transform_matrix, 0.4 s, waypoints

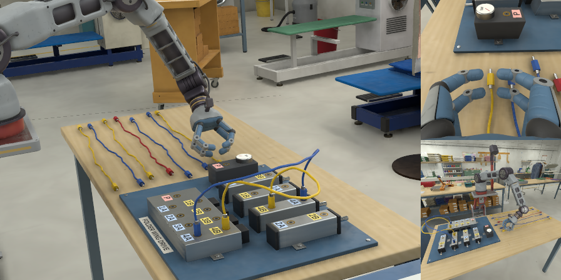R 777 73 27, 1 -73 -68, -100 -1 0, 20, tips 18 -19 131, 18 17 131, -18 18 130, -18 -17 130. Base. Camera 151 -1615 661, 32 89 -31, 93 -36 -7
matrix: 0.010 -1.000 0.005 0.777 -0.679 -0.010 -0.734 0.073 0.734 0.004 -0.679 0.027; gripper: 0.020; thumb: 0.018 -0.019 0.131; index: 0.018 0.017 0.131; middle: -0.018 0.018 0.130; ring: -0.018 -0.017 0.130
base: 0.000 0.000 0.000

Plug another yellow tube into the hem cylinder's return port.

matrix: 0.004 -1.000 -0.001 0.777 -0.679 -0.002 -0.734 0.073 0.734 0.004 -0.679 0.011; gripper: 0.005; thumb: 0.018 -0.012 0.127; index: 0.018 0.005 0.125; middle: -0.018 0.006 0.125; ring: -0.018 -0.005 0.125
